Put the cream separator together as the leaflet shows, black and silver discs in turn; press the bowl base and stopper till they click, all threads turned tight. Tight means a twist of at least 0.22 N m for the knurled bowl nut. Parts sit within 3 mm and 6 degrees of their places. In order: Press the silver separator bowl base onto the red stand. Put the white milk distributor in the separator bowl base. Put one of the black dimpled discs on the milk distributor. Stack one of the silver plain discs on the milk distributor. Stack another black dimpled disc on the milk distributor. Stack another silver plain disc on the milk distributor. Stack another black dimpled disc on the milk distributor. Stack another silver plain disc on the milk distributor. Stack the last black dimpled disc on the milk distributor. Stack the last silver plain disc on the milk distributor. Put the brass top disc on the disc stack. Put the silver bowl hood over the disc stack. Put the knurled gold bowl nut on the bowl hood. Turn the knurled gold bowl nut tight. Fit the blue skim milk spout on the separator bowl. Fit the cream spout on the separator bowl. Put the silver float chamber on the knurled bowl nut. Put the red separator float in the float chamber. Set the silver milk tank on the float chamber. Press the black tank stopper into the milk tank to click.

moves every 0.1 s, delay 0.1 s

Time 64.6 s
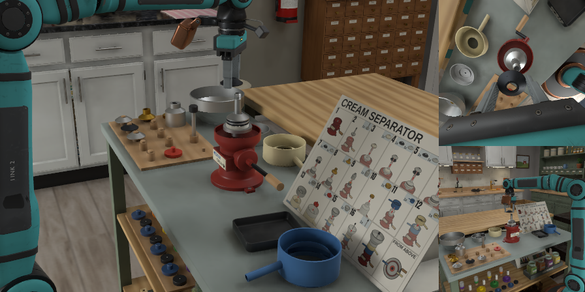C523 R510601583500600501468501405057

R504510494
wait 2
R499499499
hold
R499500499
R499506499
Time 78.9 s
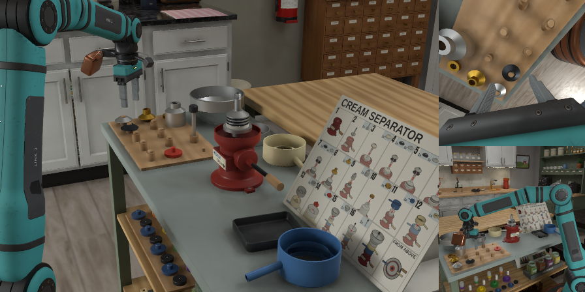C523 R430641664500600499468499405070

R498520501
hold
R500502499501500500500
hold
hold
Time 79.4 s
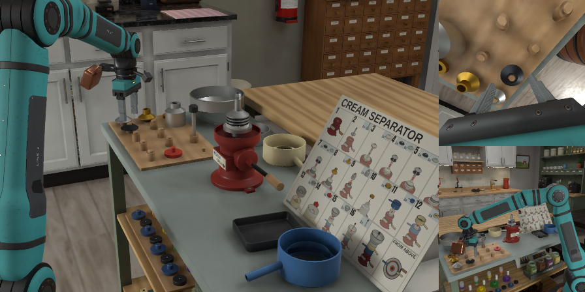C523 R429650665500600499468499405070

hold
R499511499
R499522499
R499529499
R499524499
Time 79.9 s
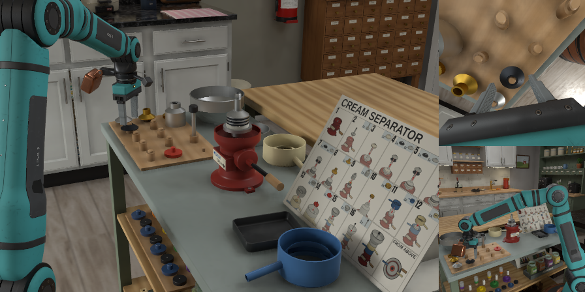C523 R429655665500600500468500405070

R499513499
hold
hold
R500499499500500500460
R500499499500500500460
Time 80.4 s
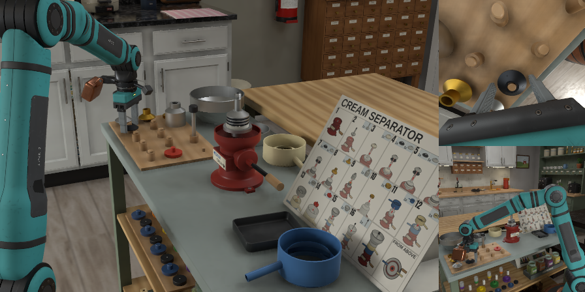C523 R429660665500600500468500405070

R500499499500500500460
R499499499500500500490
R499499499500500500490
R499499499500500500490
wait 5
R500488499
R501477498
R509463490
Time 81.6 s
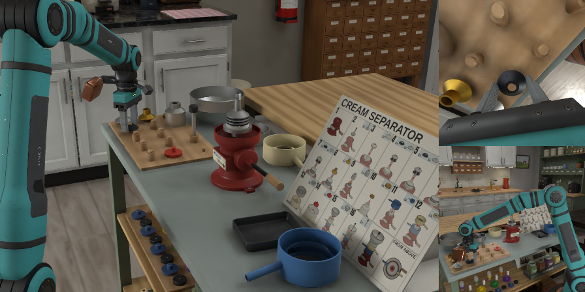C523 R429660665500600499468499405057

R518458480
R528456470
R534459465
R538462461
R540464460
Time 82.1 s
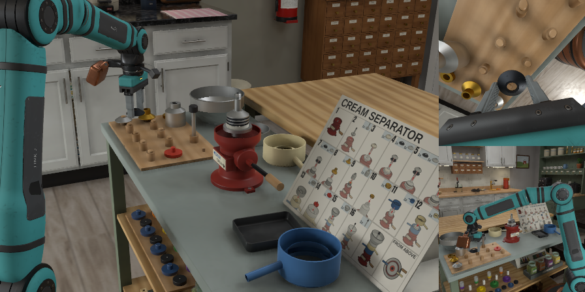C523 R437644656499600500468500405057

R540466458
R541467457
R541468457
R542469457
R542470457
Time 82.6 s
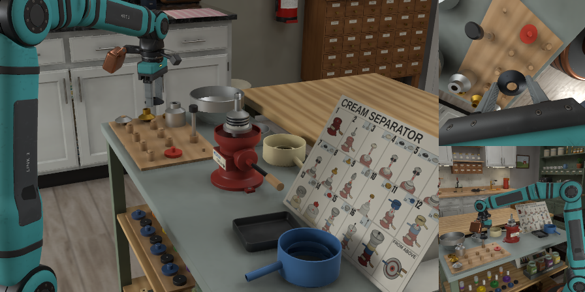C523 R455629639499600500468500405057

R543471456
R543471456
R543472455
R543473456
R544474455
